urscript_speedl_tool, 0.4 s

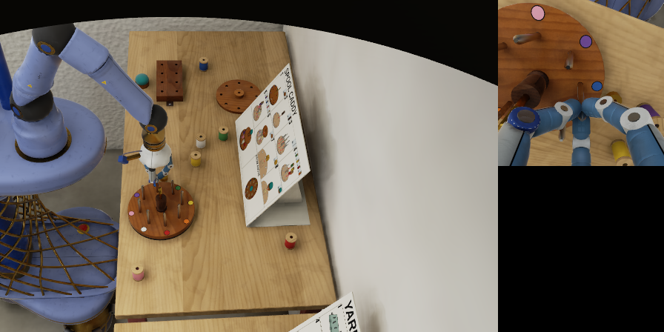R -165 1414 1083, -2 100 2, 13 -2 99, 2, tips 0 -8 146, 8 5 147, -8 5 146. Base. Camera 1512, 6 78 63, 100 -7 0

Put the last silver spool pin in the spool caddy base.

speedl(in_tool([-0.001, 0.001, 0.031, 0.00, 0.00, 0.00]), a=5)
rq_move(255)
set_thumb([0.000, 0.000, 0.000])
set_index([0.000, 0.000, 0.000])
set_middle([0.000, 0.000, 0.000])
set_base([0.000, 0.000, 0.000])
